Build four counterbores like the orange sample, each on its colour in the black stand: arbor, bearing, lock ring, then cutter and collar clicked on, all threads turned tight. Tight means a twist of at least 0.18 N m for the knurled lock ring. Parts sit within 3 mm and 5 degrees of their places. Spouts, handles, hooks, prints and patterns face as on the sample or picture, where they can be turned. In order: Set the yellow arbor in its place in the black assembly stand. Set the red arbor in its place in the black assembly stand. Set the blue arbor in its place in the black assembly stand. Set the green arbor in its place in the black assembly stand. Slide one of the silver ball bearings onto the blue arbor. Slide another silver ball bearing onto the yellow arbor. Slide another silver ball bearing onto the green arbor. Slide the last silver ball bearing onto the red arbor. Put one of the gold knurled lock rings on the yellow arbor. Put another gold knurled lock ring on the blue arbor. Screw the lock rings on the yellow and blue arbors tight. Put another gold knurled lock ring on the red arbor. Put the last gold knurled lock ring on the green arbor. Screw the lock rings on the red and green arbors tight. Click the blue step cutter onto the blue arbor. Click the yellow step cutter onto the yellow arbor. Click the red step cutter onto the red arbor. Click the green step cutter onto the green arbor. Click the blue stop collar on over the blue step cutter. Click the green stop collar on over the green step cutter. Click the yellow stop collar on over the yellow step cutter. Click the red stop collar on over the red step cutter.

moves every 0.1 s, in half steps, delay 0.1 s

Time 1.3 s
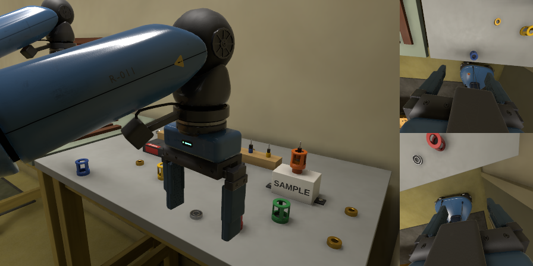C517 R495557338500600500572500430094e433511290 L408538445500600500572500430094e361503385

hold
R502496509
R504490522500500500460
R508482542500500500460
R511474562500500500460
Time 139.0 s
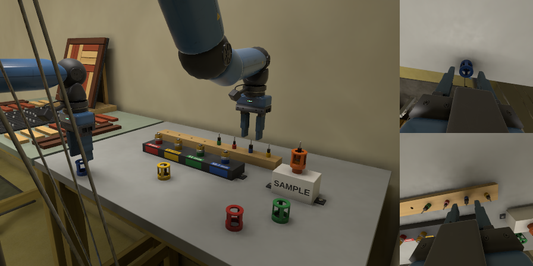C517 R538567460500600500578500437038e498502391 L413574438500600500578500437054e356504384

R499510498 L500500500
R499520498
R498522499
R500518500
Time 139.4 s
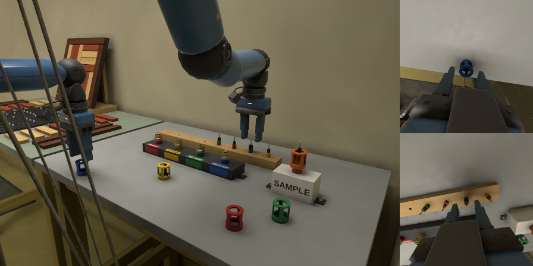C517 R537569460500600500578500437038e498502391 L413574438500600500577500437054e356504384

R500512500
R500506500
hold
R500500500
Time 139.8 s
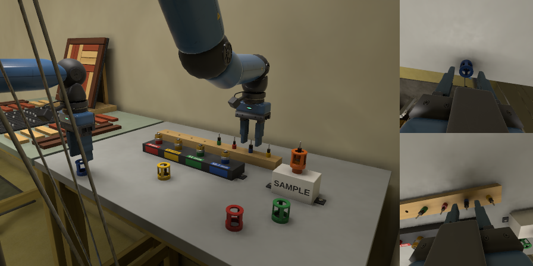C517 R537572460500600500578500437038e498502391 L413574438500600500577500437054e356504384

R500500500500500500462
hold
hold
hold
hold
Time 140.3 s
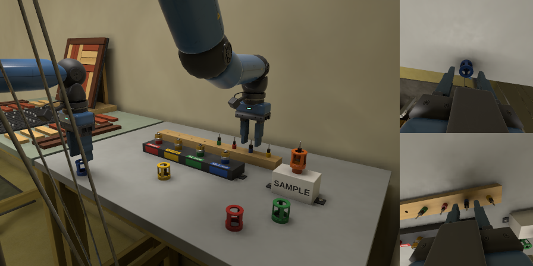C517 R537573460500600500578500437036e498502391 L413574438500600500577500437054e356504384

hold
hold
hold
R500498500
R500486500
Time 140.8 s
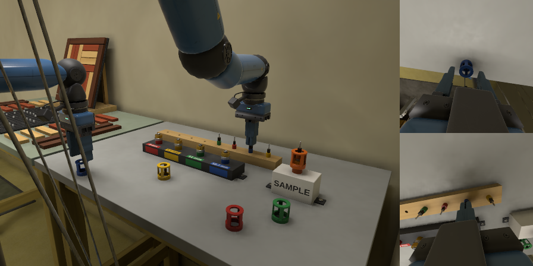C517 R537573460500600500578500437001e498502391 L413574438500600500577500437054e356504384

R499472498
R489464488500496500500
R477464479500492500500 L501500498
R459466463500488500500
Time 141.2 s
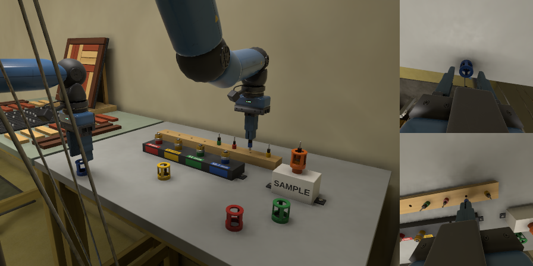C517 R536566458500600500579500439001e497503390 L413574438500600500577500437054e356504384

R444470448499484502500
R438472442499480502500
R437472444500480500500
R446478449498480499500
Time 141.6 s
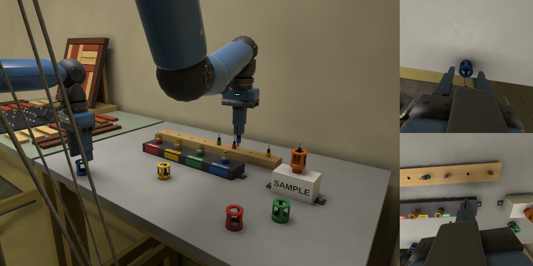C517 R524559447500600501586500449001e489510378 L413574438500600500577500437054e356504384

R456488458498482501500
R470502474499488502500
R485512487499492502500
R493510494
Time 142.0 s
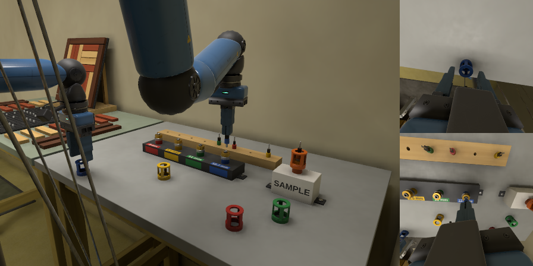C517 R515558439500600500591500459001e483514368 L413574438500600500577500437054e356504384

R498504499
hold
hold
R500502500
R500504500501502498500
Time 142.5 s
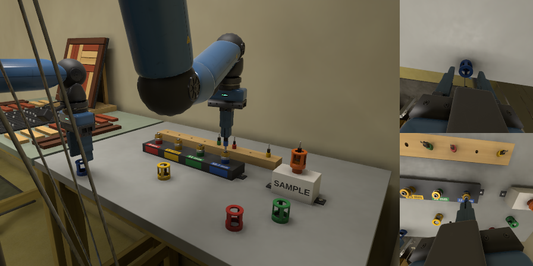C517 R515559439499600500592500460001e482514368 L413574438500600500577500437054e356504384

R500506500501514498500
R500508500500530500500
R500508500500536500500
R500506500500534500500
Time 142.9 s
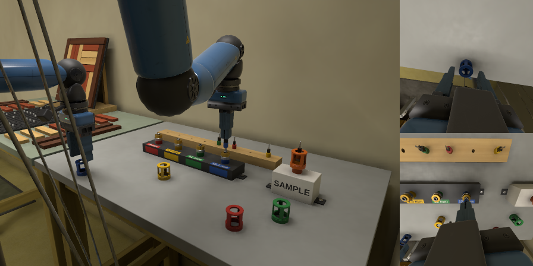C517 R515560439500600500587500450001e482514367 L413574438500600500577500437054e356504384

R500504500500520500500
hold
hold
R501504498
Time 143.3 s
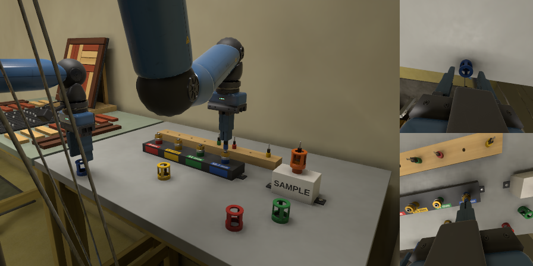C517 R515561439500600500577500437001e482514367 L413574438500600500577500437054e356504384

R500510500
R500514500
R500514500
R500520500
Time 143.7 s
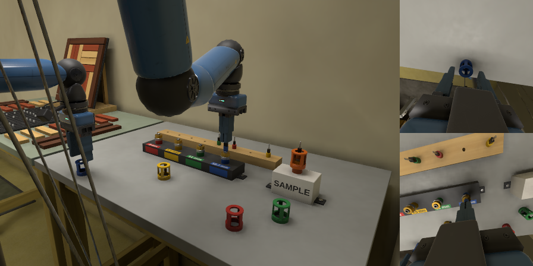C517 R515563439500600500578500437001e482514367 L413574438500600500577500437054e356504384

R501526498
R501532498
R500534500
hold
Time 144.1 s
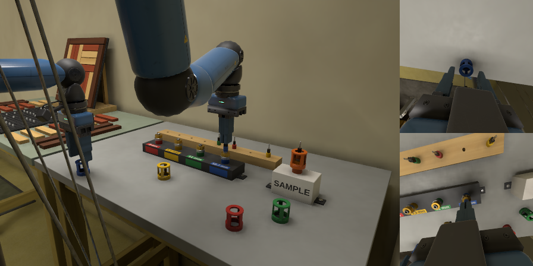C517 R515564439501600501578500437002e482514367 L413574438500600500577500437054e356504384

R501532498
R501522498
R501512498
R500502500
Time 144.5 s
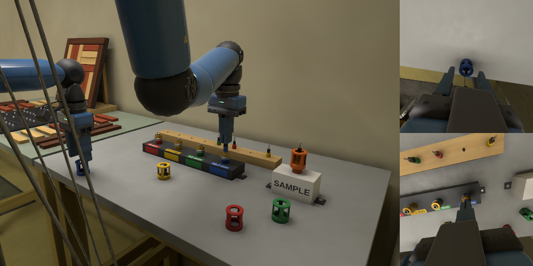C517 R515564439501600501578500437002e482514367 L413575438500600500577500437054e356504384

R498494499
R499486498
R499482498
hold
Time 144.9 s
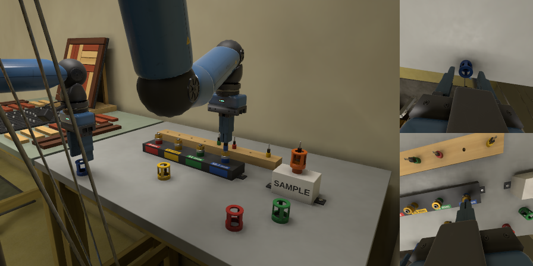C517 R515563439500600500578500437001e482514367 L414575438500600500577500437054e356504384

R500496500
hold
hold
R500506500
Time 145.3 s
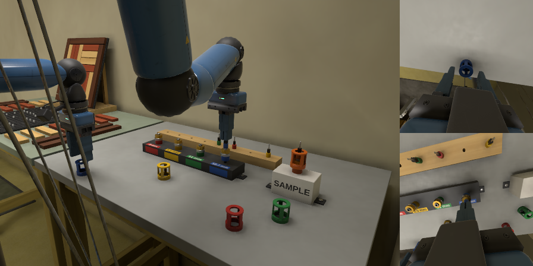C517 R515561439500600500578500437001e482514367 L413574438500600500577500437054e356504384

R499514498
R499514498
R500510500500500500532
R500504500
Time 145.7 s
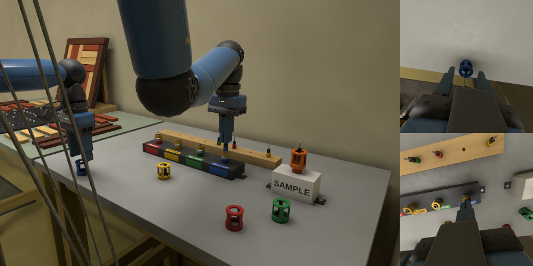C517 R515563439500600500578500437001e482514367 L413574438500600500577500437054e356504384

hold
hold
hold
hold
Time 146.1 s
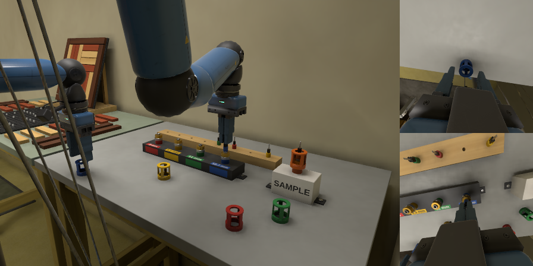C517 R515564439500600500578500437012e482514367 L413574438500600500577500437054e356504384

hold
hold
R498496499
R500480500
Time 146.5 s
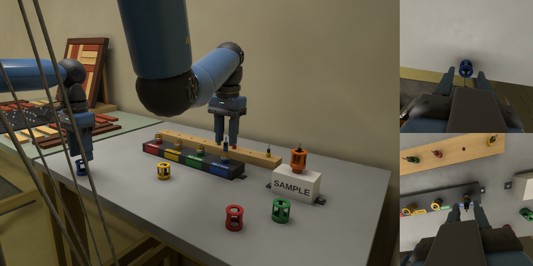C517 R515564439500600500578500437033e482514367 L413574438500600500577500437054e356504384

R504466501
R521462506
R544464515500500500503
R572478523
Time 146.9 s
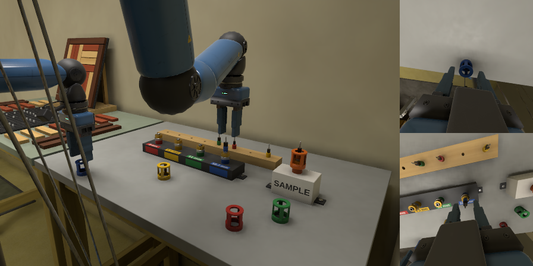C517 R518557440500600500578500437033e483514369 L413574438500600500577500437054e356504384

R593494532
R601506534
R599516533500500500500
R580532526
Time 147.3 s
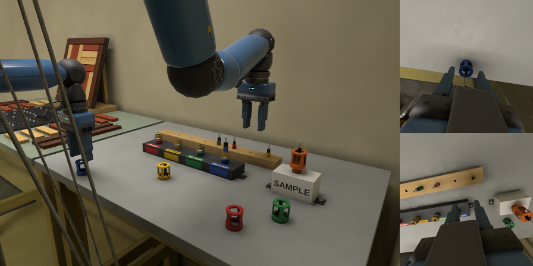C517 R538556447500600500578500437036e493509379 L413574438500600500577500437054e356504384

R555546518
R529546509
R510536503
R502520501
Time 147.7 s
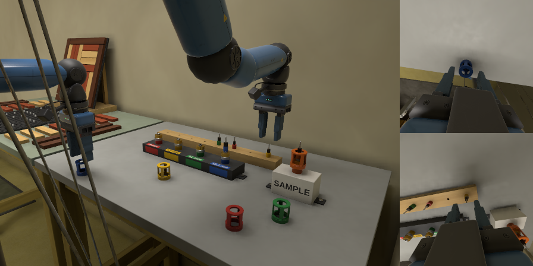C517 R549566450500600500578500437036e502503386 L413574438500600500577500437054e356504384

hold
hold
R500510500
R499520502
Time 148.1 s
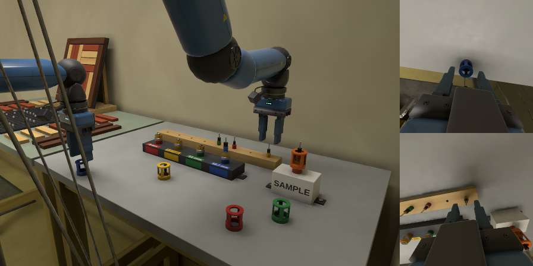C517 R549567451500600500578500437036e502503386 L413574438500600500577500437054e356504384

R499522502
R498518499
R498512499
R500508500
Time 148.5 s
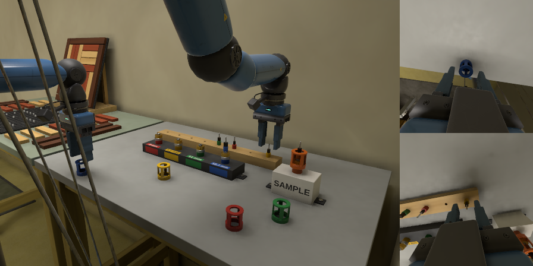C517 R549571451500600500578500437036e502503387 L413574438500600500577500437054e356504384

hold
hold
R500500500500500500463
hold
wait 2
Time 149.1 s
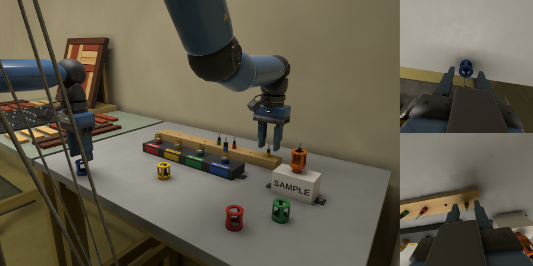C517 R549573451500600500578500437036e502503387 L413574438500600500577500437054e356504384

hold
hold
hold
hold
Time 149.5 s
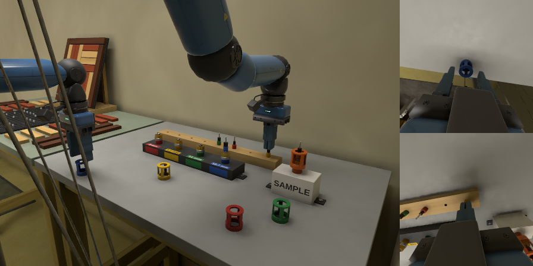C517 R549573451500600500578500437001e502503387 L413574438500600500577500437054e356504384

R501496498
R501482498
R496470501
R480466504500498500500
R460470509500496500500
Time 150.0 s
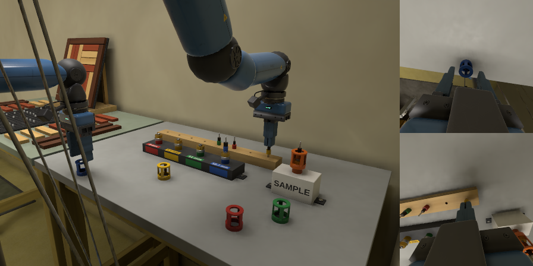C517 R549569451500600500578500437001e502503386 L413574438500600500577500437054e356504384

R435478516500492500500
R415484521500490500500
R405484524500490500500
R401484523499490502500
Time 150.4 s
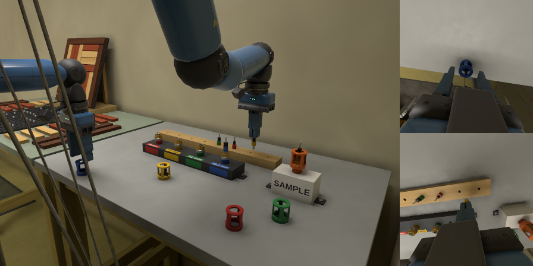C517 R535564454501600500581500441001e495506385 L413574438500600500577500437054e356504384

R401486523499490502500
R403486525499488502500
R401486525499488502500
R401486525500488500500
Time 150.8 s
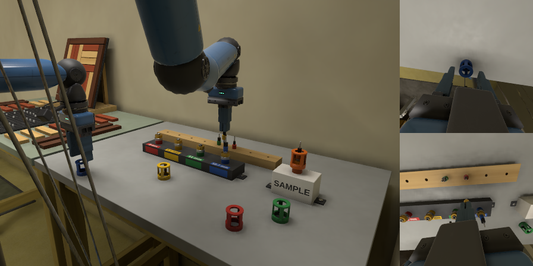C517 R513560459500600500586500448001e486508384 L413574438500600500577500437054e356504384

R401486523500490500500
R403486524500490500500
R415488521499490502500
R430494517499492502500
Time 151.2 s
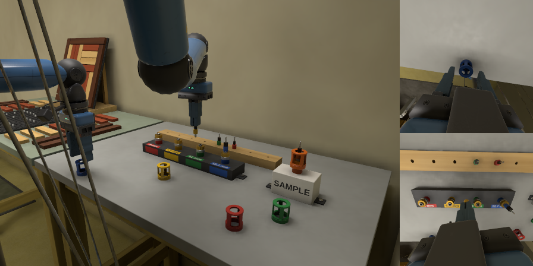C517 R491557465501600500590499456001e479508386 L413574438500600500577500437054e356504384

R455506512499494502500
R477516506502496501500
R491512502502498501500
hold
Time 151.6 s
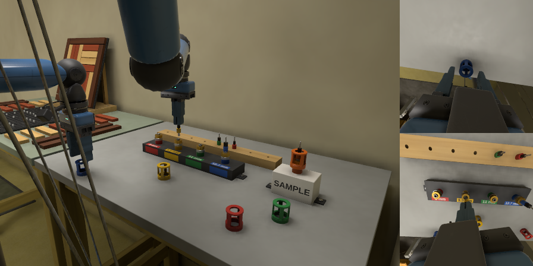C517 R481558467500600499592500460001e476507388 L413575438500600500577500437054e356504384

hold
hold
R500502500
R500504500500502500500
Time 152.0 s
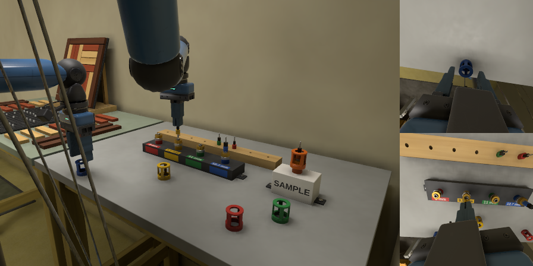C517 R480559467500600500592500460001e475508388 L413574438500600500577500437054e356504384

R502506501500514500500
R502506501500528500500
R500506500500536500500
R500506500500534500500
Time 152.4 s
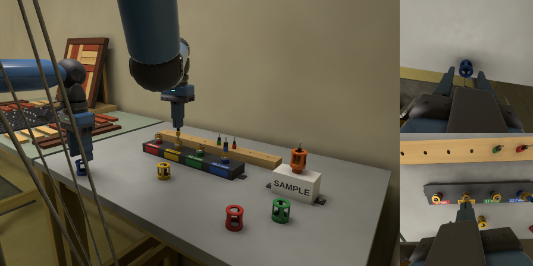C517 R480560467500600500585500447001e476507388 L413574438500600500577500437054e356504384

R500504500500520500500
hold
hold
R498506499500500500500
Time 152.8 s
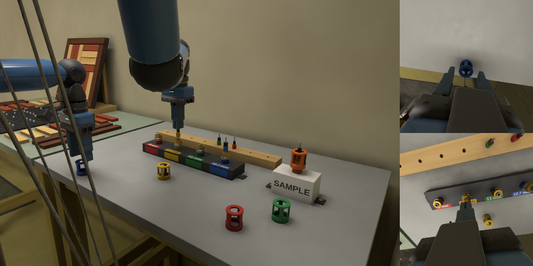C517 R480561467500600500578500437001e476507388 L413575438500600500577500437054e356504384

R498510499
R501514498
R500514500
R501520498
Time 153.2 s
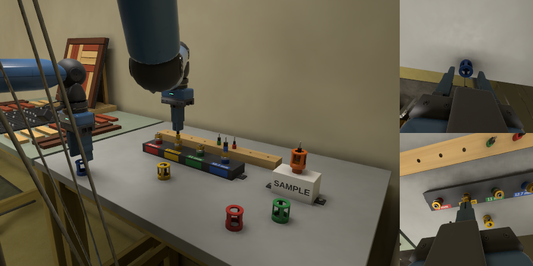C517 R480563467500600500578500437001e475507388 L413574438500600500577500437054e356504384

R501526498
R501532498
R501534498
hold
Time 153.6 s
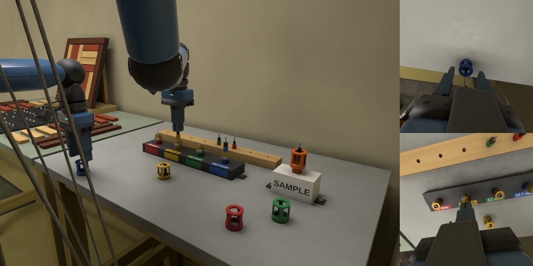C517 R480564467500600501578500437002e476507388 L413574438500600500577500437054e356504384

hold
R501522498
R501512498
R501502498
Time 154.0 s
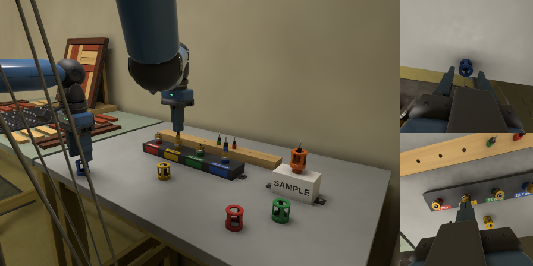C517 R480564467500600501578500437001e476507388 L413575438500600500577500437054e356504384

R501494498
R498486499
R498482499
R499488498
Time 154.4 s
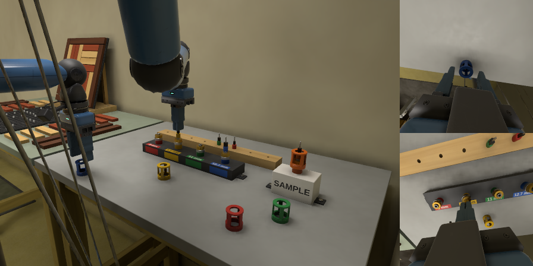C517 R480562468500600500578500437001e475508388 L413575438500600500577500437054e356504384

hold
hold
hold
R500508500
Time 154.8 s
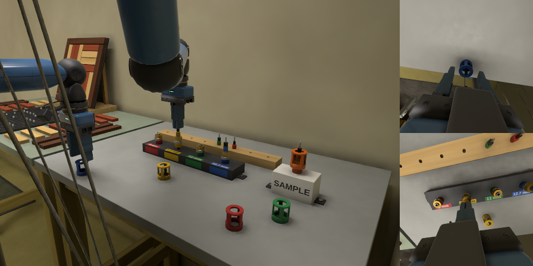C517 R480561467500600500578500437001e475508387 L413574438500600500577500437054e356504384

R498514499
R499512498
R499508498500500500532
hold
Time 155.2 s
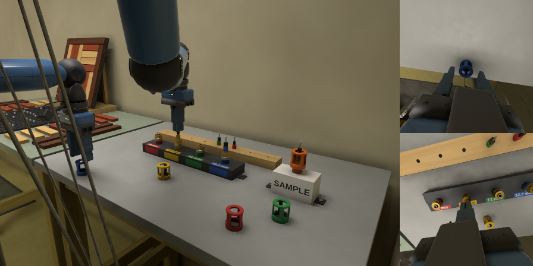C517 R480564467500600500578500437001e475508387 L413574438500600500577500437054e356504384

hold
R500504500
hold
hold
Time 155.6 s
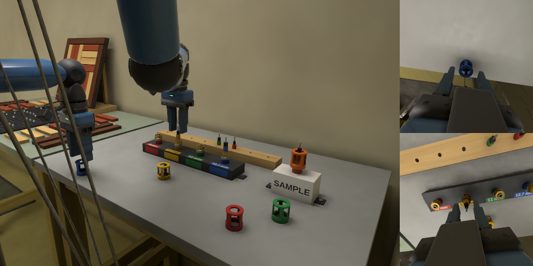C517 R480564467500600500578500437033e475508387 L413574438500600500577500437054e356504384

R500496500
R500480500
R504466499
R521460500
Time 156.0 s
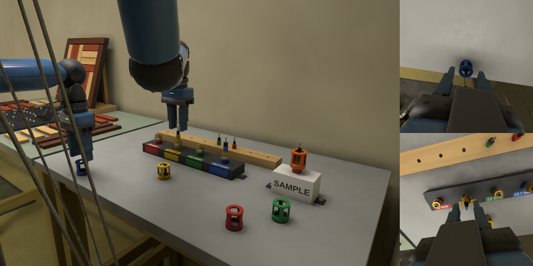C517 R480561467500600500578500437033e475508388 L413574438500600500577500437054e356504384

R541464502500500500503
R570478504
R593492504
R603498503
